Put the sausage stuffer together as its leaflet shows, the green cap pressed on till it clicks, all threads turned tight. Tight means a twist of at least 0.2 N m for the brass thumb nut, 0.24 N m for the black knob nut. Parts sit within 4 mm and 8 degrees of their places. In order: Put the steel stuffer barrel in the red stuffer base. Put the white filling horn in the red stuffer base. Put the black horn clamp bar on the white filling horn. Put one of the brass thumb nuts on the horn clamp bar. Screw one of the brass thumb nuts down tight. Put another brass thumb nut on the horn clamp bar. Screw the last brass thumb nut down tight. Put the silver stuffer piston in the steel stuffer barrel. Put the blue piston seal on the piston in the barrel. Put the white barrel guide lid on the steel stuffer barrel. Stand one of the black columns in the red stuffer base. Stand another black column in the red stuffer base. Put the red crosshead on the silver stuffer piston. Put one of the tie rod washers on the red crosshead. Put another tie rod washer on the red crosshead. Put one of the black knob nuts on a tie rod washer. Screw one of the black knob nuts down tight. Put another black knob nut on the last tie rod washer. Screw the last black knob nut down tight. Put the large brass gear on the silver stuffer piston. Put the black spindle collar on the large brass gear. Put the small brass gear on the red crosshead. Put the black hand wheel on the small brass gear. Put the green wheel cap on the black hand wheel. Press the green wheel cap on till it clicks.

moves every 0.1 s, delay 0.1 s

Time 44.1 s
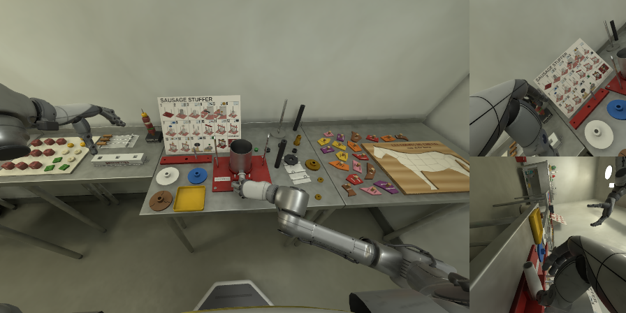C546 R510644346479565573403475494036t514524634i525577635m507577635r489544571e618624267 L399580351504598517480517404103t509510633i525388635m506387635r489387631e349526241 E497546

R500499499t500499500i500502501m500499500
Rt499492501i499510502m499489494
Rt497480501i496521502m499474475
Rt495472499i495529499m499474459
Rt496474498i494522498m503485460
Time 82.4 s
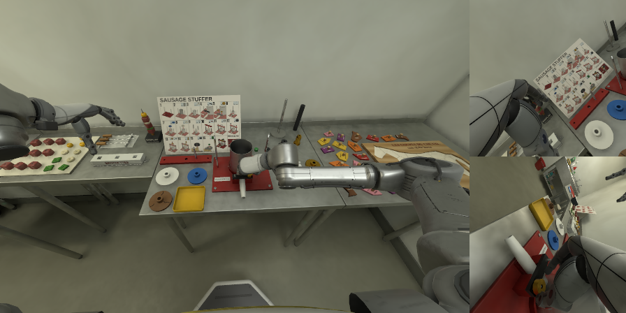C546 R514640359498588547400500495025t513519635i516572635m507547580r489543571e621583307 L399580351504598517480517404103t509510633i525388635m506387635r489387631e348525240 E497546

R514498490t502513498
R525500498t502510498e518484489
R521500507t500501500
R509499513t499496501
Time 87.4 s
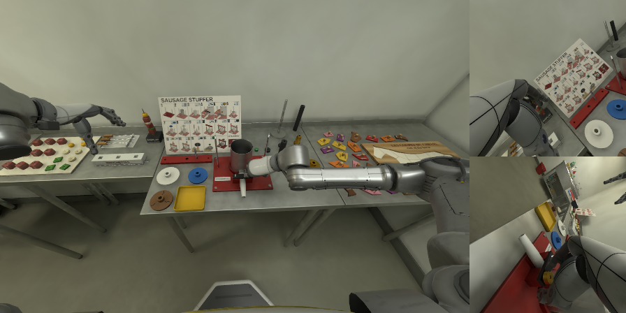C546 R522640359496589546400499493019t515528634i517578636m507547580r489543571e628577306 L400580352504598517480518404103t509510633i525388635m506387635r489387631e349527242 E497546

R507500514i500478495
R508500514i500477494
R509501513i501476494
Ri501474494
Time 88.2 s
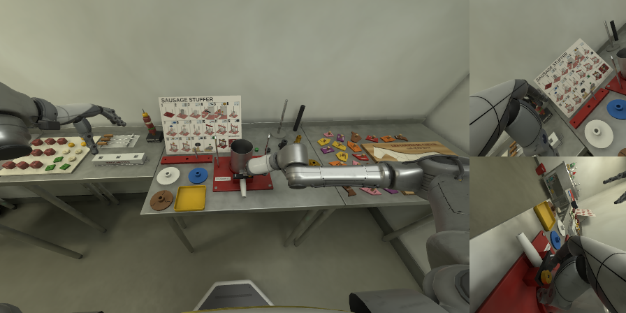C546 R522640362496588547400499493020t515528634i515580636m507547580r489543571e627577307 L400580352504598517480518404103t509510633i525388635m506387635r489387631e349527242 E497546

R509501503i504468491
R509500501i505467490
R509500499i505467490
hold
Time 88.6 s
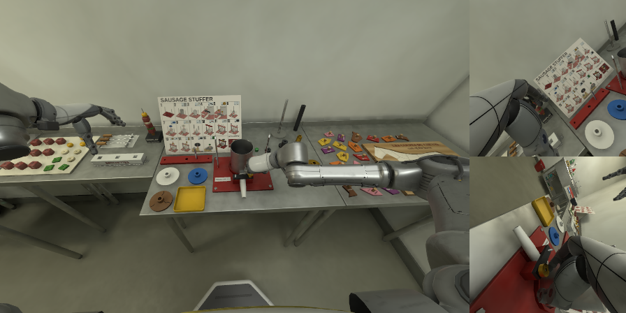C546 R522640363497588547400499495019t515528634i515578636m507547580r489543571e627577306 L400581351504598517480517404103t509510633i525388635m506387635r489387631e350526240 E497546

Ri505470490
hold
Ri505470489
R506502495t500498500i505472490
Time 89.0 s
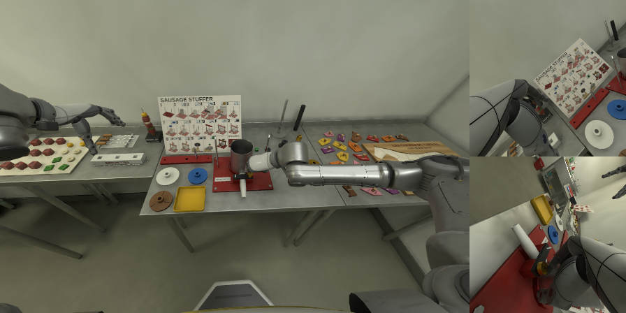C546 R523640363497588548400499496017t515528634i515575636m507547580r489543571e627577305 L400581351504598517480517404103t509510633i525388635m506387635r489387631e349526240 E497546

R503502498t499497500i504474490
R500502501
R498501503i504477491
R498500503t500499500i503481493
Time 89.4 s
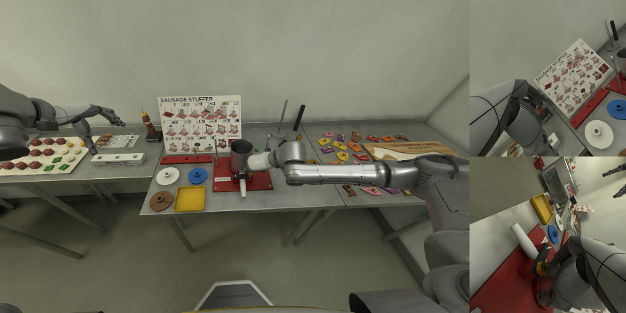C546 R521641365498588547400500496016t514525634i517566633m507547580r489543571e625578307 L400580351504598517480517404103t509510633i525388635m506387635r489387631e349526240 E497546

R499499502i502486495
R499499500i500495499
R499499500i498510504
Ri497515505
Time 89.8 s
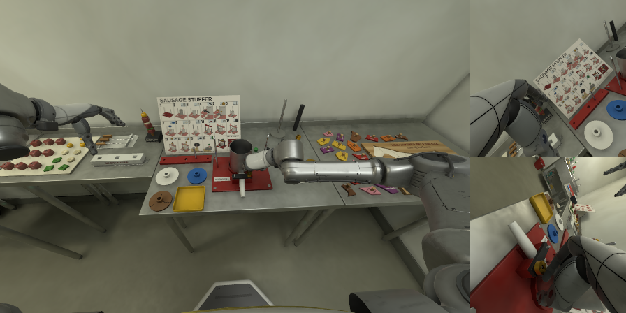C546 R520641366498588547400500495011t514524634i519556630m507548580r489543571e623577309 L399580351504598517480517404103t509510633i525388635m506387635r489387631e348526241 E497546

Ri497518506
Ri497517504
Ri499511502
hold
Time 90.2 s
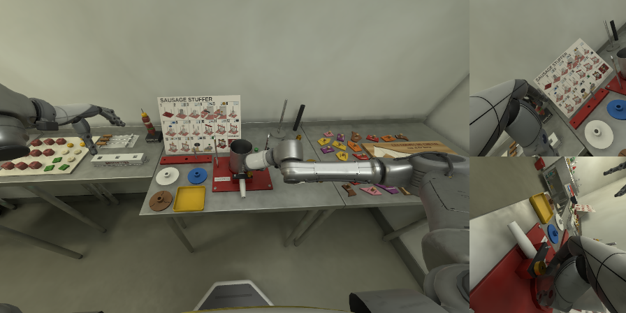C546 R520641366498588547400500495021t514524634i516575635m507548580r489543571e623577309 L399580351504598517480517404103t509510633i525388635m506387635r489387631e349526240 E497546

hold
hold
R497499496
R494499492
R494499489
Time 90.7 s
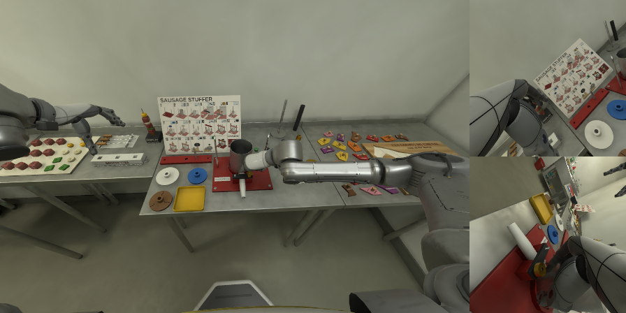C546 R518641364498588547400500495022t514524634i516577635m507548580r489543571e623578309 L399580351504598517480517404103t509510633i525388635m506387635r489387631e349526240 E497546

R497499488
R500499489
R502499490
R502500489
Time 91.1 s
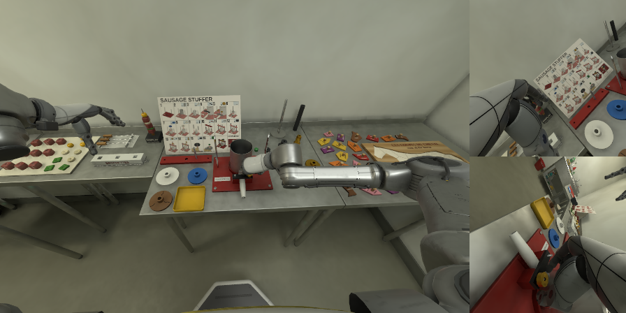C546 R518640361498588547400500495022t514524634i516577635m507548580r489543571e623580308 L399580351504598517480517404103t509510633i525388635m506387635r489387631e349526241 E497546

R501500487
R500500491
hold
hold
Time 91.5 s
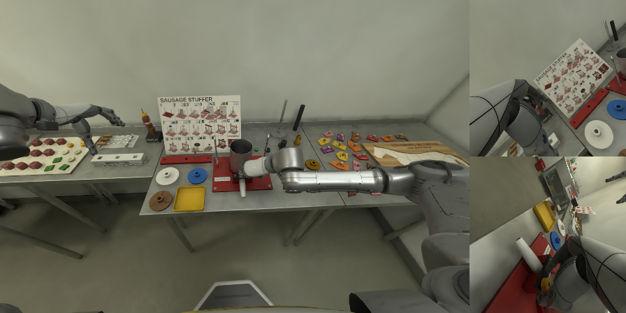C546 R517641358498588547400500495022t514524634i516577635m507548580r489543571e624582306 L399580351504598517480517404103t509510633i525388635m506387635r489387631e349526241 E497546

R501499499
Rt500502500i500499500
R501499498t501504500i500496500
R502499498t501509499i501492499m500499499r500500499
R508499498t500501500i500499500m500499500r500500501
R513499499t500499500i499500500m500500501r500500501
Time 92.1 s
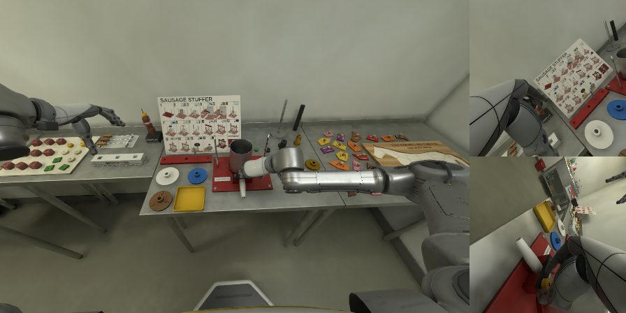C546 R518641357498588547400500495013t515530634i517572635m507547579r489543571e625581305 L399580351504598517480517404103t509510633i525388635m506387635r489387631e349526241 E497546

R514500500t500510498i501489498m500500499r500500499
R512500500t502522494i503477493m500500496r500500497
R509500501500500500500t502522493i504473492r500500497
Rt498489503i500497500m500500502r500500501
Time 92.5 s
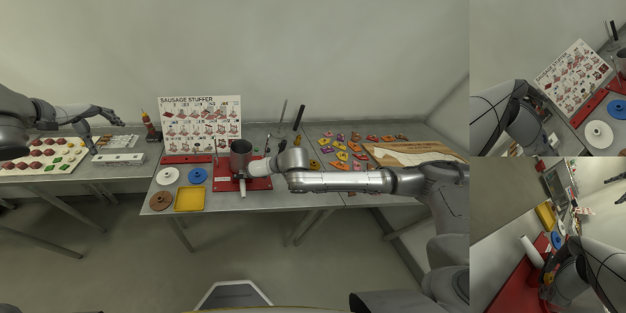C546 R522640357497588547400499494001t518544630i517574635m507547577r489543570e628579304 L399580351504598517480518404103t509510633i525388635m506387635r489387631e349526241 E497546

R507501505m500500502
R507501505m500500502
R505501507t499494501i498495499m500500501
R503501508
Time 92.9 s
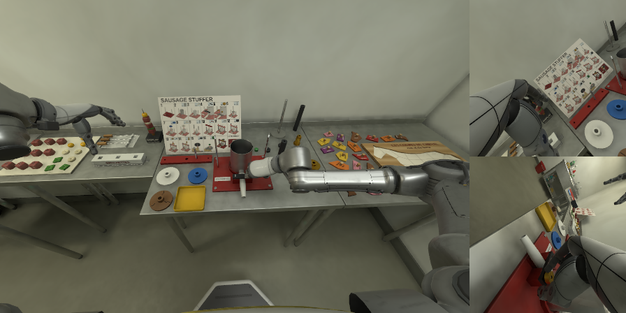C546 R523640358496588547400499494018t515529635i517579637m507547579r489543571e628578304 L399580351504598517480518404103t509510633i525388635m506387635r489387631e348526242 E497546

R502501510i498491498
R503501511i498490498
Ri498490498
Ri498490498
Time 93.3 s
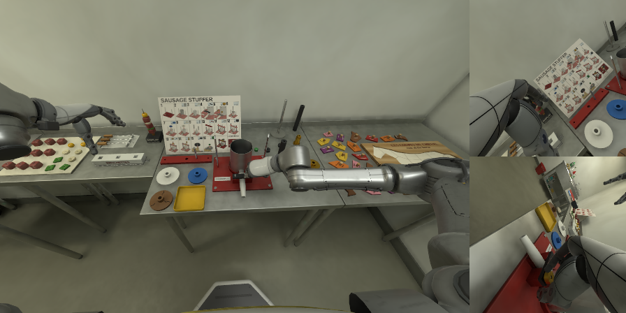C546 R522640359496589546400499493017t515528635i518577636m507547580r489543571e628577306 L399580352504598517480518404103t509510633i525388635m506387635r489387631e349527242 E497546

hold
Ri497489498
Ri497488498
R505500512
R505500514i498487498
R505500515
